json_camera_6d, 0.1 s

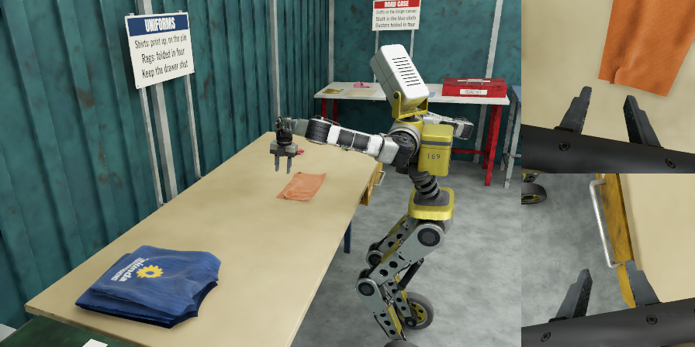R 730 -140 2265, -34 88 33, -88 -42 23, 44. L 97 -17 1826, -3 92 40, 92 18 -36, 42. Base. Camera 1620, -5 -93 -37
{"right": {"position": [0.730, -0.140, 2.265], "rotation": [-0.342, 0.212, -0.916, -0.876, -0.425, 0.228], "gripper": 0.044}, "left": {"position": [0.097, -0.017, 1.826], "rotation": [0.399, -0.358, 0.844, 0.917, 0.182, -0.356], "gripper": 0.042}, "base": [0.000, 0.000, 0.000]}

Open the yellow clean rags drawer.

{"right": {"position": [0.735, -0.112, 2.265], "rotation": [-0.328, 0.218, -0.919, -0.847, -0.499, 0.184], "gripper": 0.044}, "left": {"position": [0.097, -0.017, 1.826], "rotation": [0.399, -0.357, 0.844, 0.917, 0.182, -0.356], "gripper": 0.042}, "base": [0.000, 0.000, 0.000]}
